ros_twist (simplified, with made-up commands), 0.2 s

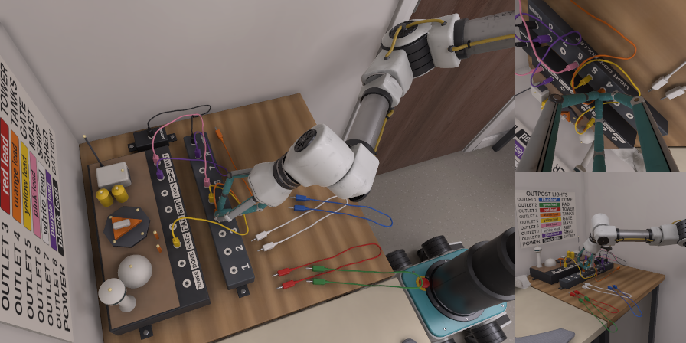R 686 -288 68, 54 -20 -82, -8 96 -28, 0, tips 0 -8 199, 1 1 199, -8 1 200. Base. Camera 756 39 802, -20 -47 -86, -95 32 5

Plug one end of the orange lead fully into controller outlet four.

twist: {linear: {x: -0.015, y: 0.005, z: 0.053}, angular: {x: 0.00, y: 0.00, z: 0.00}}
gripper: {position: 0.004}
thumb: {thumb_x: 0.000, thumb_y: -0.060, thumb_z: 0.010}
index: {index_x: 0.084, index_y: 0.046, index_z: 0.018}
middle: {middle_x: -0.065, middle_y: 0.040, middle_z: 0.010}
cmd_vel: {linear: {x: 0.000, y: 0.000}, angular: {z: 0.00}}
